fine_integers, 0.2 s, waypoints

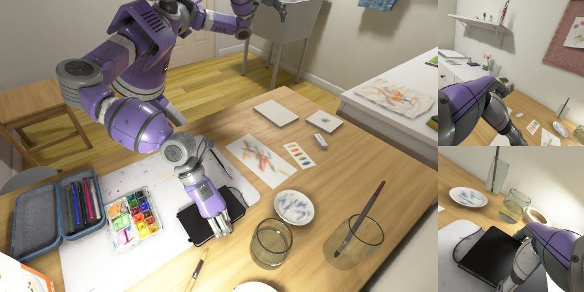R 477 -586 16, 4 7 -100, 80 -60 -1, 96, tips 17 -16 121, 21 106 124, 4 98 125, -13 98 122. L 470 55 357, 23 -76 -60, -97 -20 -11, 96, tips 15 12 123, 21 -106 124, 4 -106 125, -13 -107 122. Camera 568 -863 567, -21 68 -70, 95 30 1
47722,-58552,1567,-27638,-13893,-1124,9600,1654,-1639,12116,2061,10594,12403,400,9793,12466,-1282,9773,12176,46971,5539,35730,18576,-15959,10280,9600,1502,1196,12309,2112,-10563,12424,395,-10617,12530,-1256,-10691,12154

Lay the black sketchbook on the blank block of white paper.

47584,-58569,1367,-27700,-13774,-1127,8762,1552,-411,12436,2018,9840,12625,400,9193,12566,-1182,9573,12176,47008,5470,35730,18580,-15961,10273,9600,1500,1196,12309,2112,-10563,12425,394,-10616,12531,-1257,-10691,12154
